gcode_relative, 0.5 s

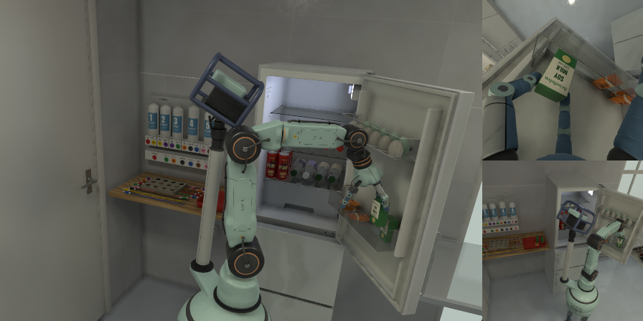R 409 -136 455, 46 -18 -87, 24 97 -7, 97, tips 0 -45 148, 97 56 127, -7 9 147. Base. Camera -516 -897 925, 44 84 -31, 89 -44 7

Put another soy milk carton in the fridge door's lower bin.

G91 G1 X0.6 Y-0.4 Z-48.3 A0.0 B1.0 C0.1 S81.8
